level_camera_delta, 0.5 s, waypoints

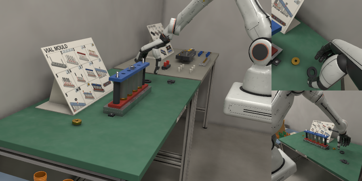R 92 399 1696, 0 100 0, -93 0 36, 74, tips 22 19 177, 29 114 178, 6 114 178, -17 115 173, -39 117 155. Base. Camera 480, 2 30 95, 100 -5 0

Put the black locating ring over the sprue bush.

R505529519501499500499t500499500i500501500m500500500r500500500l500501500 B500500500
